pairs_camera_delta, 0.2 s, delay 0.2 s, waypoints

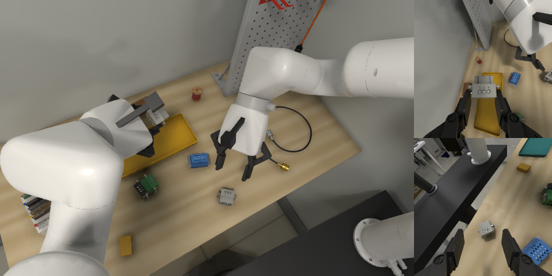R 65 70 690, -25 94 25, -86 -33 39, 63. L -128 -35 591, 35 -26 90, 56 83 2, 41. Camera 764, 11 -45 -89

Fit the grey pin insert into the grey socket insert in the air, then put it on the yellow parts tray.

R: position x=+0 y=+13 z=+19 rotation rx=+6.1 ry=-14.2 rz=-6.2 | L: position x=-4 y=+4 z=+7 rotation rx=-1.3 ry=+1.0 rz=-0.2 grip=-15
